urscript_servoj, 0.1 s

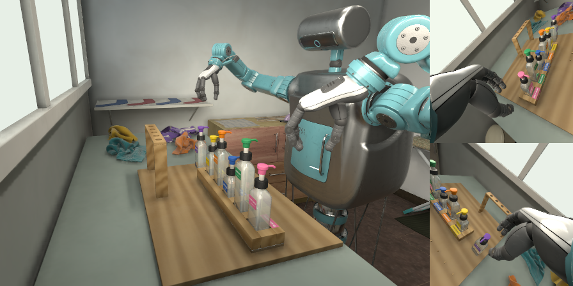R joints 126 90 -86 120 107 -79 20, 391 -342 312, -6 19 -98, 95 32 0, 44, tips 15 17 124, 24 77 125, 6 76 126. L joints 144 87 -109 118 113 -75 6, 394 325 300, -9 -15 -98, -85 53 0, 41, tips 15 -19 124, 24 -74 125, 6 -74 125. Torso joints 299. Base. Camera 749 745 447, -32 -90 -28, -94 33 2
servoj([2.2046, 1.5636, -1.5077, 2.0911, 1.8674, -1.3784, 0.3483]) # right
rq_move(138) # right
set_thumb([0.015, 0.017, 0.124]) # right
set_index([0.024, 0.077, 0.125]) # right
set_middle([0.006, 0.076, 0.126]) # right
servoj([2.5152, 1.5163, -1.9014, 2.0549, 1.9720, -1.3118, 0.1035]) # left
rq_move(147) # left
set_thumb([0.015, -0.019, 0.124]) # left
set_index([0.024, -0.074, 0.125]) # left
set_middle([0.006, -0.074, 0.125]) # left
set_torso([0.299])
set_base([0.000, 0.000, 0.0000])

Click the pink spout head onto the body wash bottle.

set_thumb([0.015, 0.018, 0.124]) # right
servoj([2.5397, 1.5722, -1.8599, 2.0875, 1.8984, -1.3653, 0.2696]) # left
rq_move(148) # left
set_index([0.024, -0.075, 0.125]) # left
set_middle([0.006, -0.075, 0.125]) # left
set_base([0.000, 0.000, 0.0002])
